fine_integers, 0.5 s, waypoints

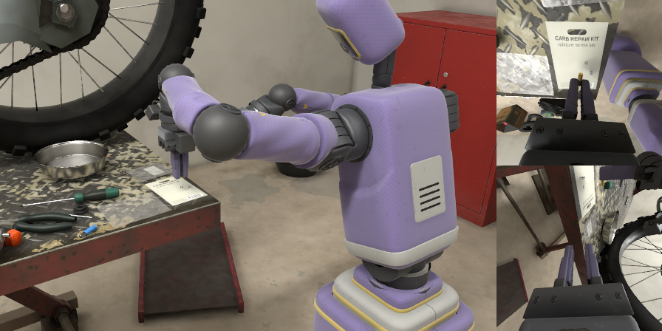R 345 222 51, 9 86 -50, 2 50 86, 16. L 278 355 45, 0 0 -100, -6 -100 0, 5. Camera -538 761 447, 75 -52 -39, -56 -83 2
34467,22230,5071,1005,26616,15298,1587,27827,35482,4506,31394,-971,-22,461

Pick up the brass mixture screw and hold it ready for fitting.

35095,26114,4204,1256,24273,18572,1587,32641,34414,4271,31338,-1817,87,461
